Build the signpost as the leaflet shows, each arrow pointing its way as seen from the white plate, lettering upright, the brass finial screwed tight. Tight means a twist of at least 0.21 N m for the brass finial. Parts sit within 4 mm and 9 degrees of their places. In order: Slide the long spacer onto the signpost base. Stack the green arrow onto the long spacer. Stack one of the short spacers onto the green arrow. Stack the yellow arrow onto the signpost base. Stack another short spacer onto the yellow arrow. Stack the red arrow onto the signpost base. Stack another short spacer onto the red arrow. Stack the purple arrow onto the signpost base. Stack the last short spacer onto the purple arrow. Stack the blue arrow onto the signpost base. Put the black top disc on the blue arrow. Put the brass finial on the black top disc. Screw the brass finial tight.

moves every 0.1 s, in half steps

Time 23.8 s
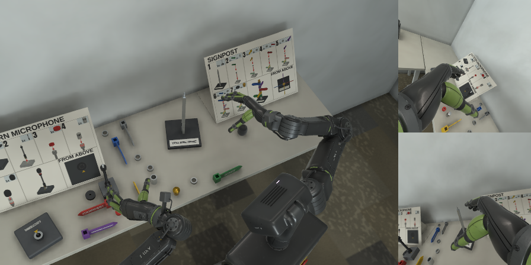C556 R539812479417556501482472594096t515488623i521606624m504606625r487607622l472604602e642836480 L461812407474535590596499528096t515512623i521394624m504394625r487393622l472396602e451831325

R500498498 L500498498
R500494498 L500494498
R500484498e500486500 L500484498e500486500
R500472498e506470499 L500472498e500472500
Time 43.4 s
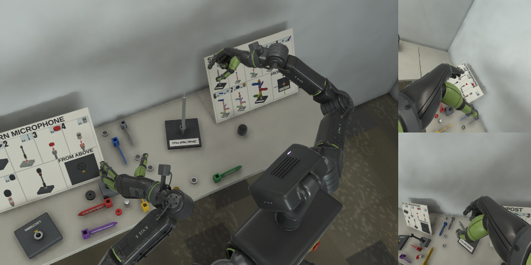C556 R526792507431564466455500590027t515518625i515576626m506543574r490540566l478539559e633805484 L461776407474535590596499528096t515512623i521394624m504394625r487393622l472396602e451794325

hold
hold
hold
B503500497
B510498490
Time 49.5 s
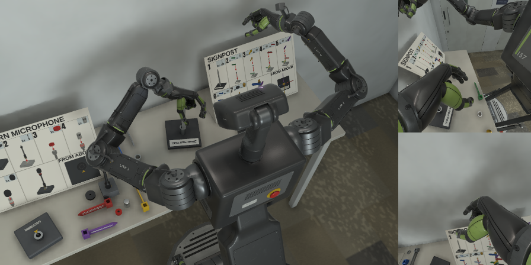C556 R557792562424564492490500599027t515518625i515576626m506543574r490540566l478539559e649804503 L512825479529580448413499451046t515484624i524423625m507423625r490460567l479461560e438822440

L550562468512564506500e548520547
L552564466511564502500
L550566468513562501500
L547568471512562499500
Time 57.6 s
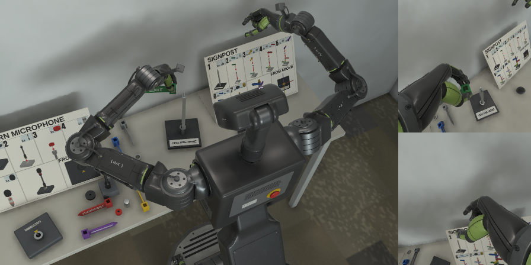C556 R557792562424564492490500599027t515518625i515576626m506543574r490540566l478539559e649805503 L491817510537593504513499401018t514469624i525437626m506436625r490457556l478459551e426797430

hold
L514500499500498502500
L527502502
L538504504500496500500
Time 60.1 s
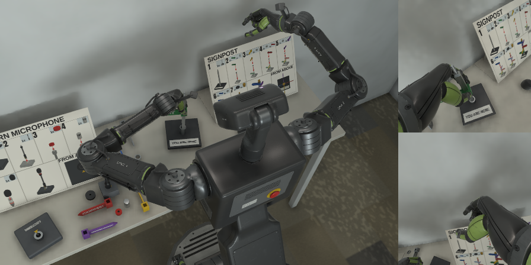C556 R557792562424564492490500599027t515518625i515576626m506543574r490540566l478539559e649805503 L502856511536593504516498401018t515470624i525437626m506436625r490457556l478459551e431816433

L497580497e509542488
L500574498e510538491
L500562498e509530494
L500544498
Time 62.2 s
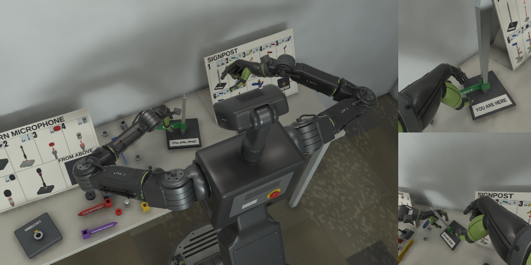C556 R540827522435564460447499585029t515516625i515577626m506543574r490540566l478539559e656811493 L487874509537593505517499402041t515481625i523425626m506426625r490460562l478461556e428821420

R462576408500470500500 L464404477504490483500r500500502e469446454
R462574408500472500500 L472386467505486476500r500500502l500500502
R462576408500470500500 L474382457506484474500r500500502
R462576408502470498500 L472384451508482473500r500500502
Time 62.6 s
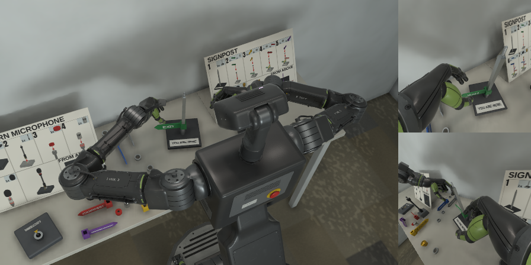C556 R532844501446564446429499570029t515516625i515577626m506543574r490540566l478539559e651822494 L480851502551585513527499404041t515481625i523425626m506426625r490460565l479461559e421810407

R462576408502472498500 L470384451508478473500l500500501
R465576410502472500500 L470386451507476478500
R465578410504470499500 L471384453508474480500
R467576411505472497500 L471384455508474482500
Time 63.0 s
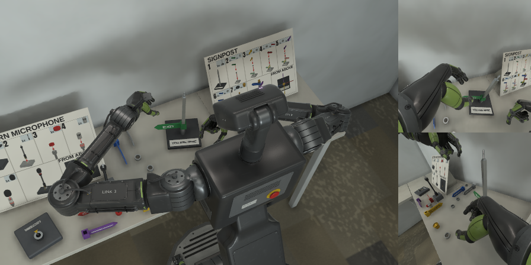C556 R524862480460566436415499552029t515516625i515577626m506543574r490540566l478539559e642837493 L473825493560574529545499411041t515481625i523425626m506426625r490460566l478461559e419801390

R473574416505474497500 L470384458507474486500
R477564425505476497500 L472380459508474488500
R482552440505480497500 L474380459508474490500
R488538458506486499500 L476384456505474495500
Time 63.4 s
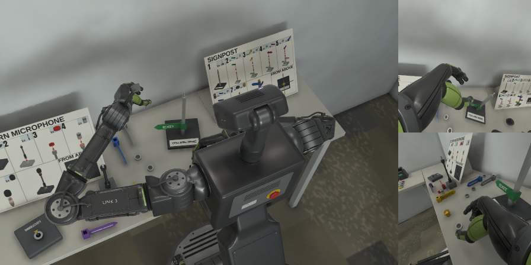C556 R519877464474569433407499536029t515516625i515577626m506543574r490540566l478539559e632848490 L466799485559566546562499422041t515481625i523425626m506426625r490460566l478461559e420794379

R494524473504490499500 L477390454503474497500e505474485
R497510488 L481406455502478498500e504474489
L486428458500482498500
R502498500502500500500 L490452467500486500500
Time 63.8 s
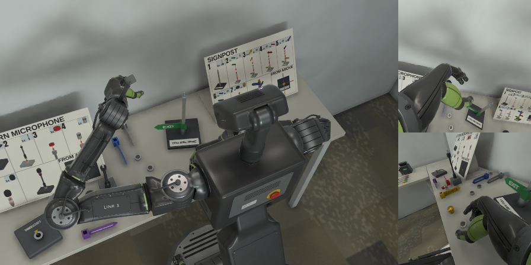C556 R518880460477570433405499531029t515516625i515577626m506543574r490540566l478539559e629850490 L461778475551564557575499434041t515481625i523425626m506426625r490460566l478461559e421789376

L493472477500492502500
L497486488
L501494496498498500500
hold
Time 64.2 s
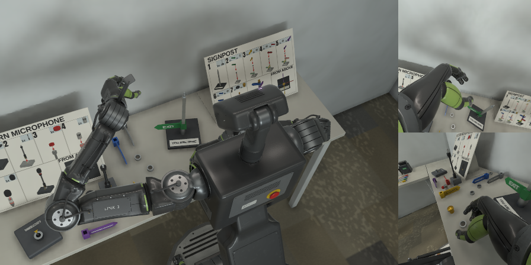C556 R518880460478571433405499531029t515516625i515577626m506543574r490540566l478539559e629850490 L459775472548565559578499437041t515481625i523425626m506426625r490460566l478461559e421788376

L504498501500500500500
hold
hold
R504498501
L506498501
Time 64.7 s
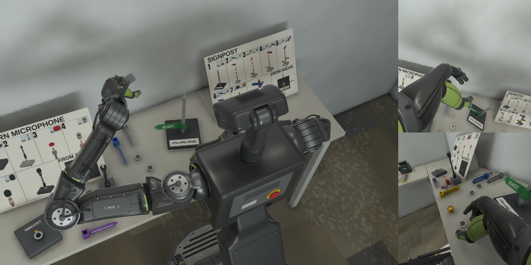C556 R518880460478571433405499531029t515516625i515577626m506543574r490540566l478539559e629850490 L460775472548565559578499437041t515481625i523425626m506426625r490460566l478461559e421788376

R504500501
hold
hold
R502498500
R498502498t500503500i500497500
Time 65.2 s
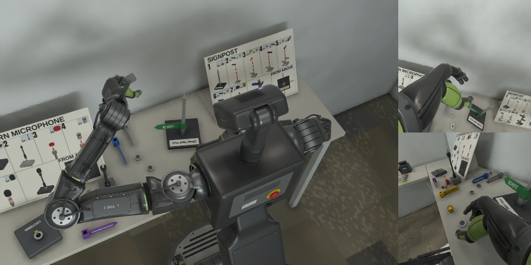C556 R518881461477571433405499531029t515516625i515577626m506543574r490540566l478539559e630849490 L460775472548565559578499437041t515481625i523425626m506426625r490460566l478461559e421788377

R489514496t501508499i501493499m500500499r500500499l500500499
R482526494t500503500i500498500m500500501r500499500l501500500
R479534490t500506499i500495499m500500499r500500499l501500500
R484538491t499499500i499501500m500500501r500500501
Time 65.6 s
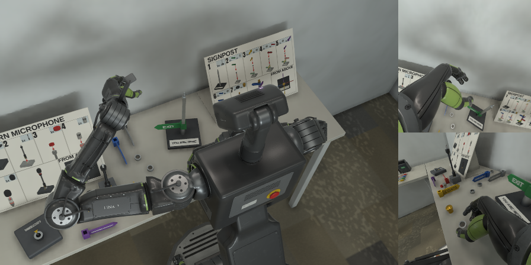C556 R514886459478571433405500531022t515521624i515573625m506543574r490540566l479539559e626853488 L460775472548565559578499437041t515481625i523425626m506426625r490460566l478461559e421788377

R492538494t500499500
R497532497
R501526496
R502516498
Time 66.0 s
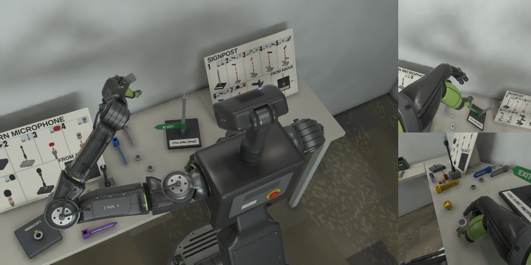C556 R513893458478571433405499531023t515521624i515574625m506543574r490540566l479539559e624855487 L460775472548565559578499437041t515481625i523425626m506426625r490460566l478461559e421788377

R502506500
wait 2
Rt499504500i500496500
hold
Rt499504500i500496500 L502498500
Rt499504500i500496500
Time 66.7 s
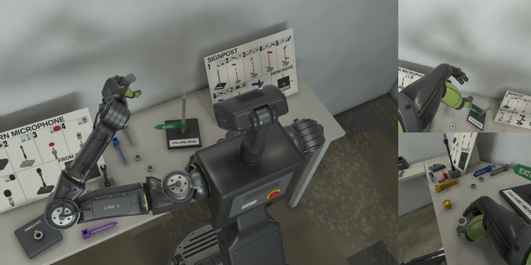C556 R513894458477571433405499531018t516524624i515570625m506543574r490540566l479539559e624855486 L460775472548565559578499437041t515481625i523425626m506426625r490460566l478461559e421788377

Rt499504500i500496500
Rt499504500i500496500
Rt499504500i500496500
Rt499504500i500495500
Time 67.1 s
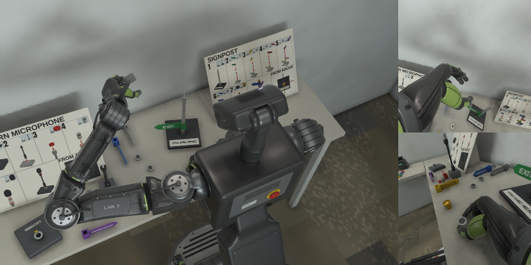C556 R513894458477571433405499531012t516528625i515567626m506543574r490540566l479539559e624855486 L460775472548565559578499437041t515481625i523425626m506426625r490460566l478461559e421788376

Rt499504500i500495500
Rt499503499i500497499r500500499
Rt500507498i501493498m500500498r500501498l500500499
Rt500510497i501490497m500500497r500500497l500500497
